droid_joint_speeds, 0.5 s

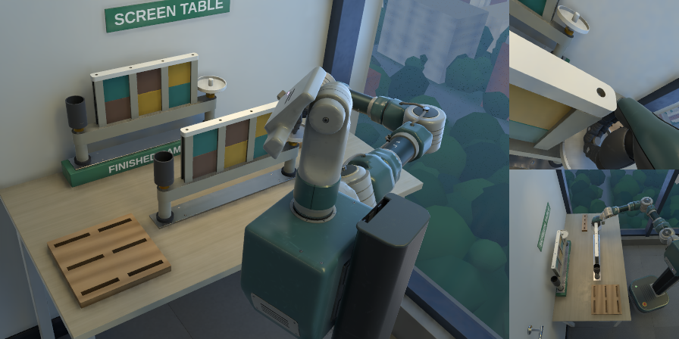R joints 65 95 -69 90 -111 54 -142, 470 -601 177, 1 -2 -100, 83 -55 2, 2, tips 16 36 123, 23 47 122, 6 59 125, -10 43 56, -22 41 51. Torso joints 638. Base. Camera -297 678 1073, 47 -67 -58, -78 -62 7

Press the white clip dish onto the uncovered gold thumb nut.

[0.00, 0.00, 0.01, 0.01, -0.01, 0.01, 0.00, 1.00, -0.002, -0.046, 0.020, 0.004, 0.011, 0.003, 0.001, 0.026, 0.013, 0.000, 0.000, 0.000, 0.000, 0.000, 0.000, 0.001, 0.000, 0.000, 0.000]
